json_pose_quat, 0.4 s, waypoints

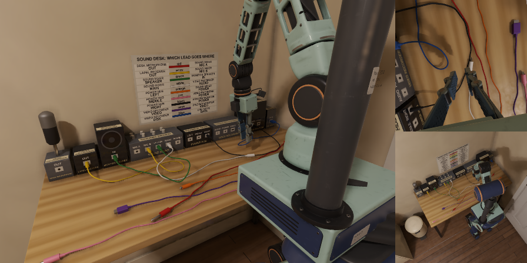R 405 -123 88, 1 -17 -99, -100 -2 0, 23. Base. Camera -237 444 437, 82 -43 -36, -47 -88 -2
{"arm": {"position": [0.405, -0.123, 0.088], "rotation": [0.057, 0.711, -0.698, 0.062], "gripper": 0.023}, "base": [0.000, 0.000, 0.000]}

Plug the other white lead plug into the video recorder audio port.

{"arm": {"position": [0.403, -0.127, 0.088], "rotation": [0.058, 0.708, -0.701, 0.061]}}
